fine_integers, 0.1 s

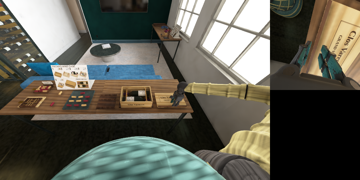R 569 -491 89, 0 0 -100, 99 -16 0, 34. Base. Head -10 47. Camera 128 -15 840, 67 -12 -73, -18 -98 0
56900,-49116,8884,23949,20291,-68,3378,0,0,0,-1761,8210

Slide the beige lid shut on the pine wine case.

56884,-49246,6176,23941,20274,-45,3379,-8,0,-5,-1779,8218
